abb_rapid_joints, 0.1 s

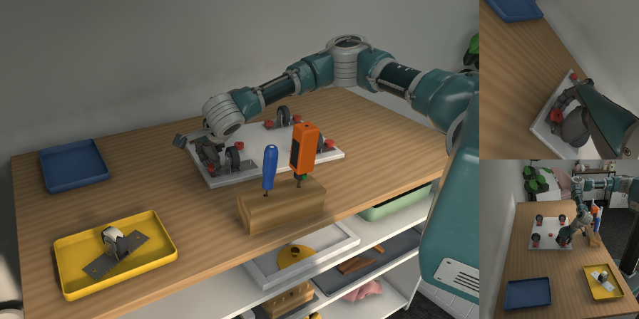R joints 92 30 -106 93 54 -87 90, 609 -118 40, -9 -19 -98, 91 -42 0, 29, tips 15 26 123, 24 70 125, 6 71 125, -10 41 58, -22 40 53. Torso joints 610. Base. Camera 129 501 557, 46 -71 -54, -83 -55 3
MoveAbsJ [92.2,29.6,-105.6,93.3,53.6,-87.0,90.0], vmax, fine, tool0;
g_MoveTo 29.4;
Set_thumb [15.0,26.2,123.3];
Set_index [24.0,70.5,124.5];
Set_middle [6.5,70.6,124.6];
Set_ring [-9.9,40.9,58.2];
Set_little [-22.1,40.1,52.9];
Set_torso [609.5];
Set_base [0.0,0.0,0.0];

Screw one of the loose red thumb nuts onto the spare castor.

MoveAbsJ [91.8,38.5,-107.4,100.8,47.7,-67.1,67.7], vmax, fine, tool0;
g_MoveTo 29.1;
Set_thumb [14.8,24.9,123.4];
Set_index [24.0,67.5,124.5];
Set_middle [6.5,69.6,124.6];
Set_ring [-10.0,41.0,58.2];
Set_little [-21.4,40.9,52.4];
Set_torso [622.2];
